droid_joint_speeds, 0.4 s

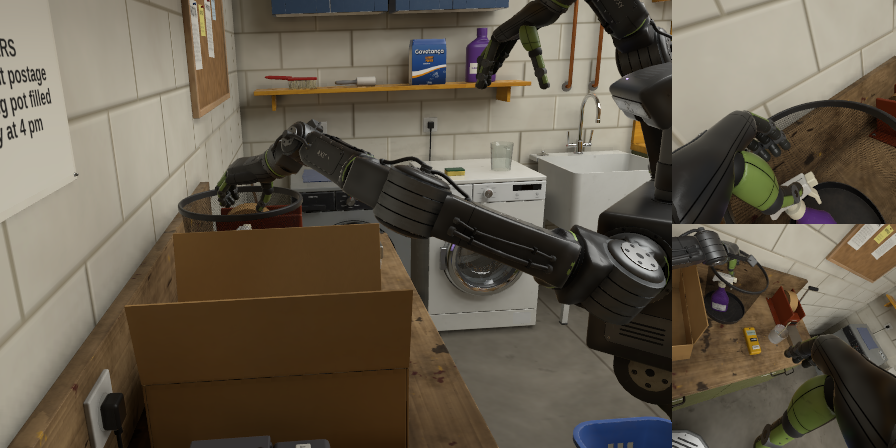R joints 162 0 -88 59 -60 108 -115, 291 60 1421, 0 0 -100, 100 0 0, 96, tips 15 -12 123, 21 106 124, 4 106 125, -13 107 122, -28 104 102. L joints -60 142 66 60 81 -45 59, 729 320 1195, 44 -19 -88, -85 -41 -34, 42, tips 15 -18 124, 21 -76 125, 4 -75 125, -13 -76 121, -28 -78 109. Torso joints 396. Camera -163 1059 1479, 63 -72 -28, -76 -65 -3

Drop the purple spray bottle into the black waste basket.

[0.00, 0.00, 0.00, 0.00, 0.00, 0.00, 0.00, 0.00, 0.000, 0.000, 0.000, 0.000, 0.000, 0.000, 0.000, 0.000, 0.000, 0.000, 0.000, 0.000, 0.000, 0.000, 0.000, 0.35, -0.10, 0.03, 0.14, 0.16, -0.33, -0.19, 0.56, 0.000, 0.000, 0.000, 0.000, 0.000, 0.000, 0.000, 0.000, 0.000, 0.000, 0.000, 0.000, 0.000, 0.000, 0.000, 0.000]
